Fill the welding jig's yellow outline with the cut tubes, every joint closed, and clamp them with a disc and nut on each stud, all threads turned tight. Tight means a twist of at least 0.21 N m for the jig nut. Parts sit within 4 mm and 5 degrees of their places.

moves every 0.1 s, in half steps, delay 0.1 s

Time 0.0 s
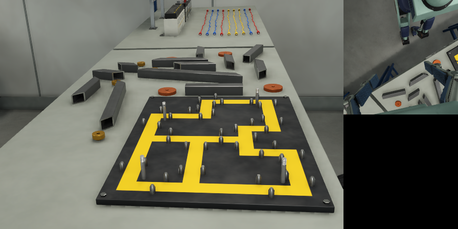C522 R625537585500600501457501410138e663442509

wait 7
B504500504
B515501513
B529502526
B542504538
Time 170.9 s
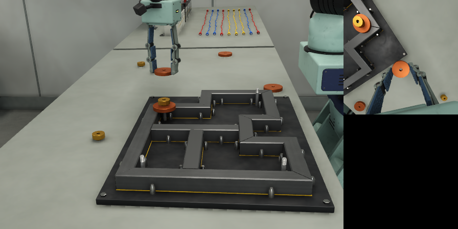C522 R490574526499600502406499533054e563459502

R489496367498438501500
R492500363498438501500
R492498363500438500500
R489498367499438498500
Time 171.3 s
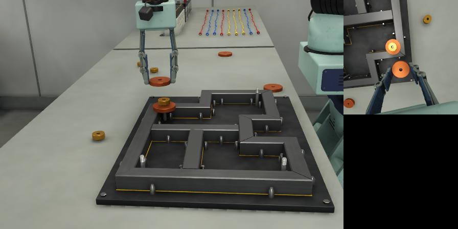C522 R488574496499600502401499486054e565461495

R489500367497438499500
R491500366498438501500
R491498366498438501500
R490498364498438501500
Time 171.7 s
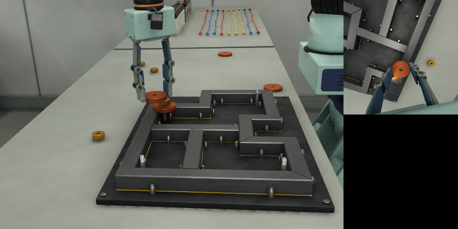C522 R486574466500600501419500441054e563467487

R489500367498440501500
R491498366497440499500e478556455
R492500368497440499500e475566454
R491502370496440502500
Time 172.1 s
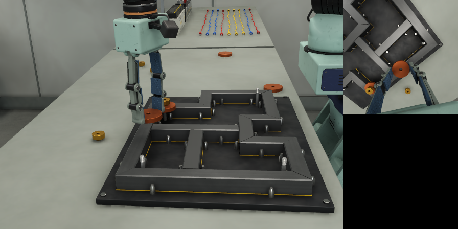C522 R484574436500600501454501411054e558480477

R489506380496444502500
R491516411498460501500
R494526447498476501500
R497518477496488500500
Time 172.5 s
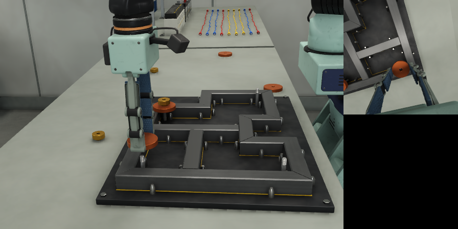C522 R482578416500600501485501401054e551498470

hold
hold
hold
R499502498
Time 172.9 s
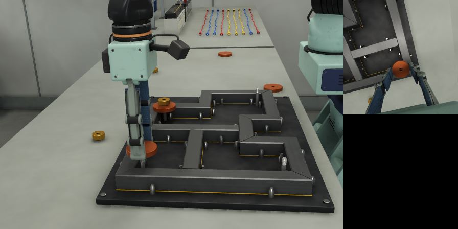C522 R482579415500600499487499401054e551498471

R499506498501500502500
R497512499
R500514500
R500510500
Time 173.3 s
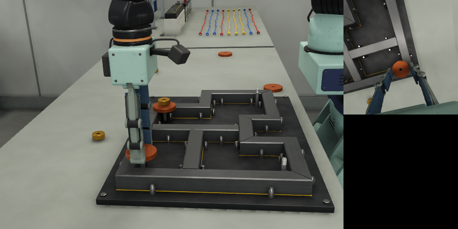C522 R482581415499600500487500401054e551499470

R500504500
hold
hold
R500510500
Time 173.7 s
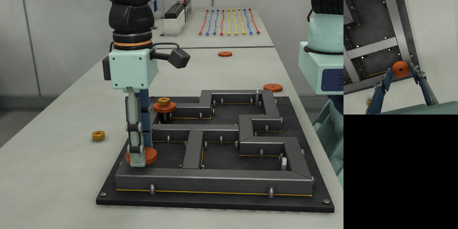C522 R482582415499600500487499401054e551499470

R500518500
R500514500
hold
R500498500
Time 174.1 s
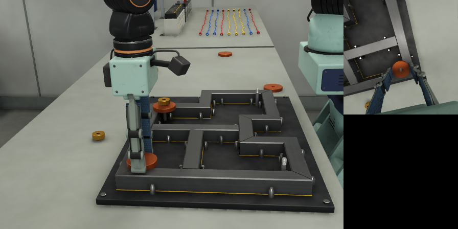C522 R482585415499600500487500401054e550500470

hold
R500500500500500500510
hold
hold
hold
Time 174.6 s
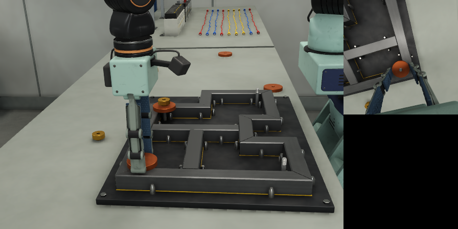C522 R482585415499600500487499401064e550500470

R500496500
R502474504
R503452514
R513452547
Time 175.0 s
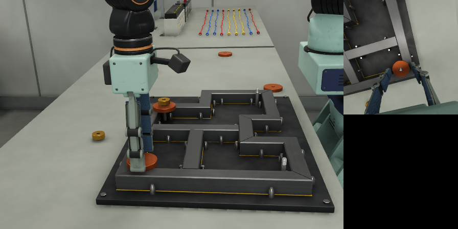C522 R482581416499600499487499401065e551497471

R522468581500500500506
R532482605
R535492619
R535498628e540420554
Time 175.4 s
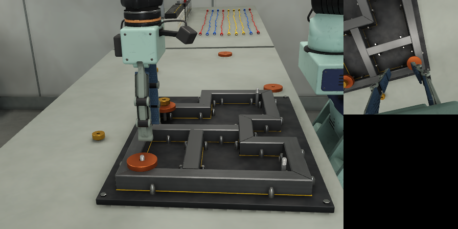C522 R487575434498600499487499401070e560474481

R536500630
R537502627
R537502631
R537500631
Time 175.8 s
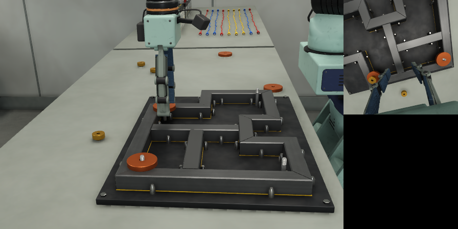C522 R495575463498600499487499401070e568460495

R538500629
R537500627
R534500626
R536500630
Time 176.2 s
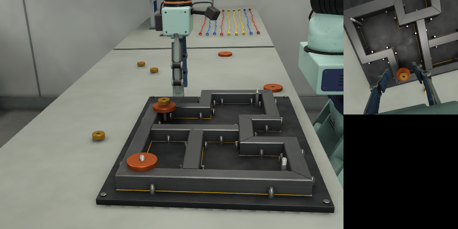C522 R503575492498600499487499401070e574451509

R536500625
R536500625
R534500626
R535500628
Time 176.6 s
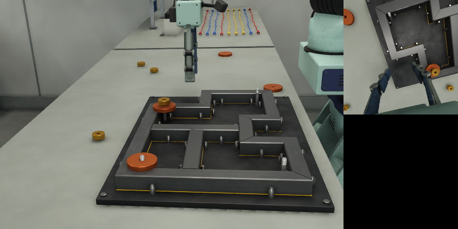C522 R511575520499600499487499401070e580447521

R535500628
R536500630e507496528
R534502626
R535502628
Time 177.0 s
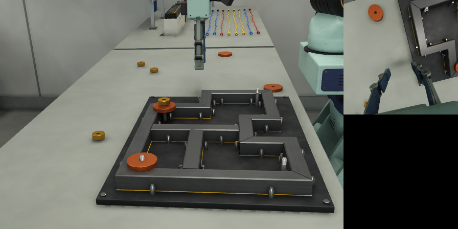C522 R519575548499600499487499401070e582446528

R534500626
R535500628
R534500626
R536500630
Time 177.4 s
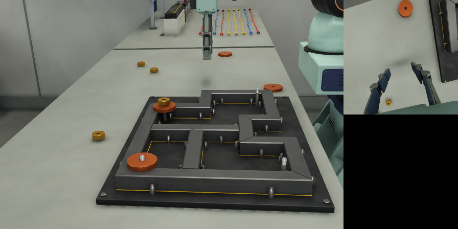C522 R527575576499600499487499401070e578447536

R534500626
R535500628
R534502626
R535500628
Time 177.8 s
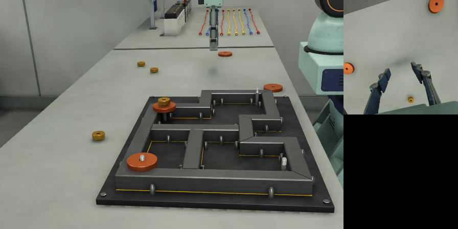C522 R535575605500600499487500401070e571451548

R536500630
R537500627
R535500628e476542572
R533510624
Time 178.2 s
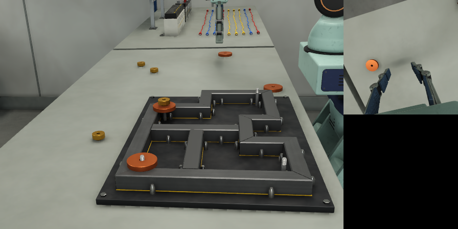C522 R543575633500600499487499401071e565460564

R532522618
R526534592
R516542555
R505532524
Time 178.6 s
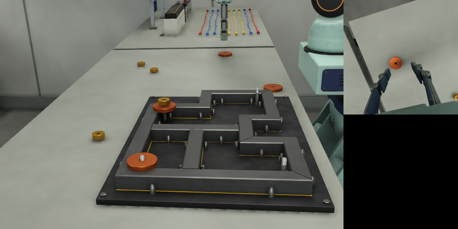C522 R549581656501600499487499401070e563471580

R501514506
hold
hold
R498504501
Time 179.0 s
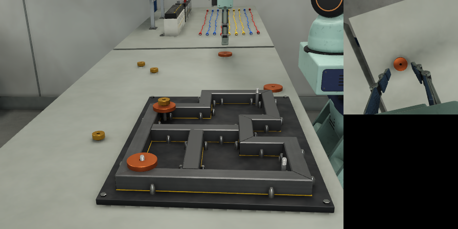C522 R550584657500600500487500401071e563471581

R500524500503500501500
R501544497
R501552497
R500548500
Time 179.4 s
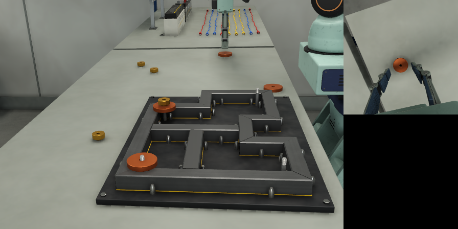C522 R550590657500600501487501401070e561474583

R500530500
hold
hold
R500498500500502500460
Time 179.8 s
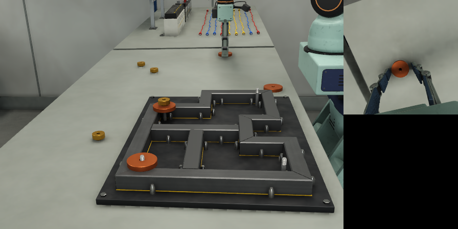C522 R550595657500600501487501401071e561476584

R500500500500502500460
R500500500500500500460
R500500500500500500460
R500500500500500500490
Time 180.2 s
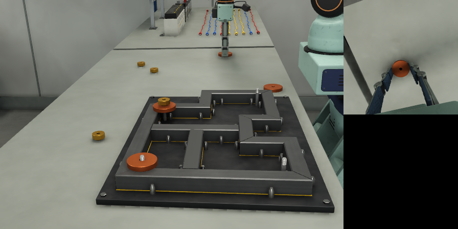C522 R550595657500600501486501401055e561475584

R500500500500500500490
R500500500500500500490
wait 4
R500472500
R498442496
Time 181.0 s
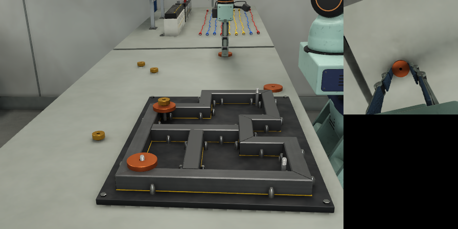C522 R550593657500600501486501401055e561474583

R486416476e504458455
R471410447500498500500e503450434
R455432415e504448422
R447458394499498498500
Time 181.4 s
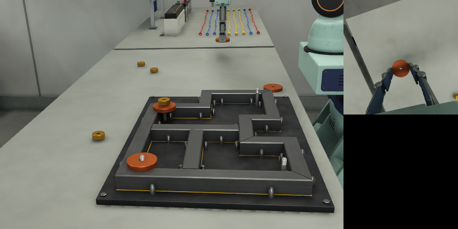C522 R544576646500600502487502401055e563464570

R443480381497496499500
R446494375497496499500
R452498377
R455498375498498501500
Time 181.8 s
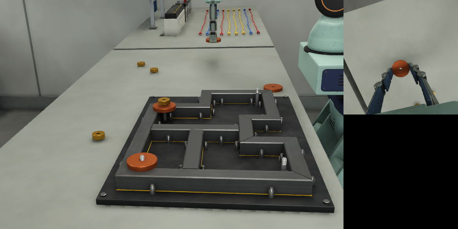C522 R532574620500600502489502401055e566455553

R459500373498496501500
R461500372e521478438
R465498372497498499500e522482442
R470498372
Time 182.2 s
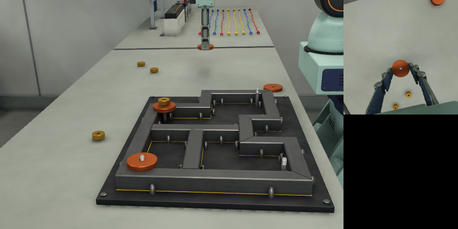C522 R524574592499600502491502400055e571450539

R472498369498496501500
R476498371
R479498369
R484498369497498499500
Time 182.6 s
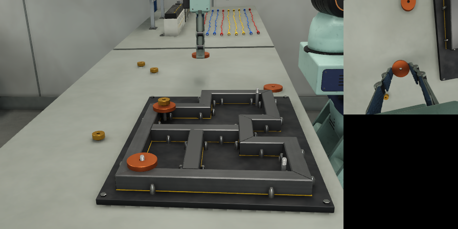C522 R518574563499600502492502400055e579446530

R486500369499496498500
R489500367
R494498367498498501500
R497498369
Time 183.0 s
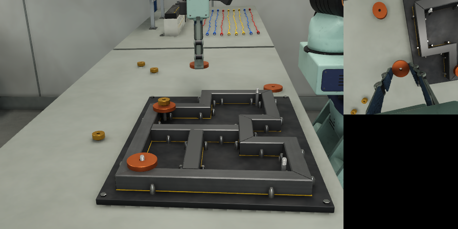C522 R516574534499600502494502400055e583446524

R501498368498496501500e508502462
R503498367
R507498367497498499500
R513500369497498499500
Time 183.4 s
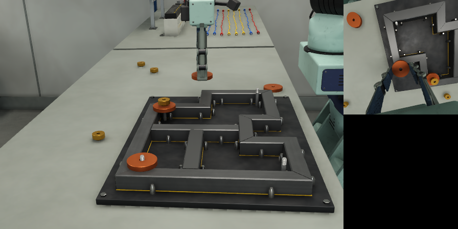C522 R517574504499600502496502400055e584446515

R516500371
R519498372498496501500
R521498369
R526498369
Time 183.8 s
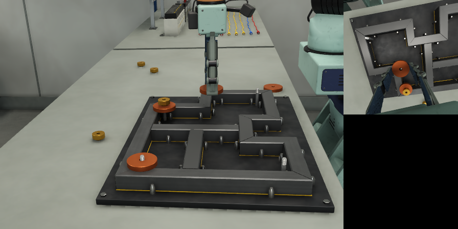C522 R521574475498600501498501400055e584449506

R530498369497498499500
R532500372497496499500e505522444
R536500375
R540498375498498501500
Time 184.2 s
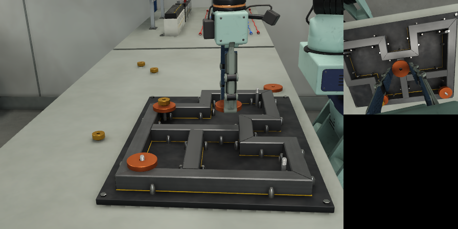C522 R528574447499600501500501400055e584454493

R545498375498496501500
R547500378
R548502382498498501500
R549506393498496501500
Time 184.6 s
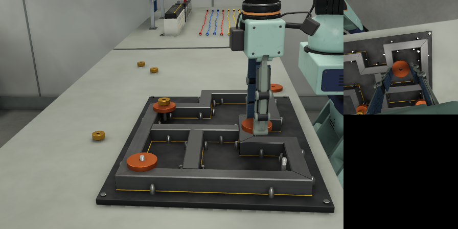C522 R538574419499600501502501400055e586461480

R538516423
R521524453
R508518480
R504506494
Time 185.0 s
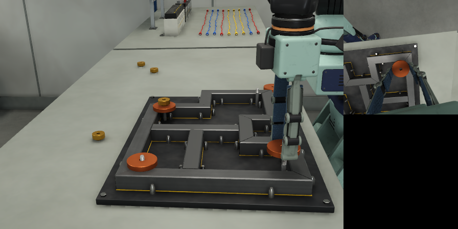C522 R544579407498600500504500400055e587467473

hold
hold
R498502501
R498506501
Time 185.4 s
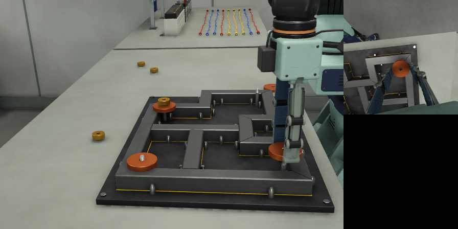C522 R544579407498600500504500400055e587467473

R498512501
R500516500
R501512502
hold
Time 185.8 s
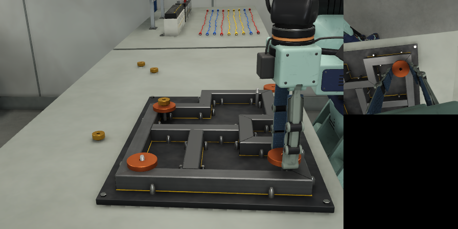C522 R544582407498600500504500400055e587468472

hold
hold
R500510500
R500518500
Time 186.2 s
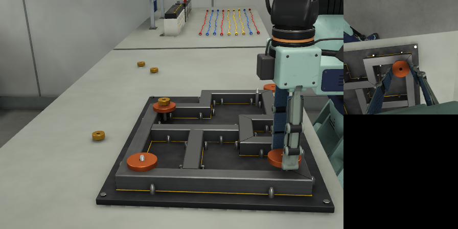C522 R544583408498600500504500400055e587468472

R500514500
hold
hold
R500500500499500498510
hold
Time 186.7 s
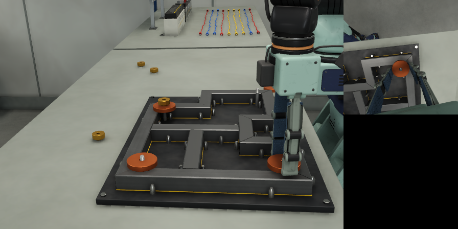C522 R544585408499600500504500400055e586469471

hold
hold
R500496500
R498474505
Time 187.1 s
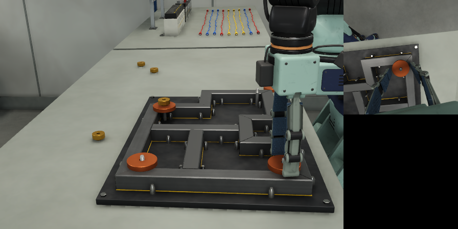C522 R544584408499600500504500400065e586468471

R495452516
R480452555e511462539
R468468597500500500480e506454557
R462484620e496454567
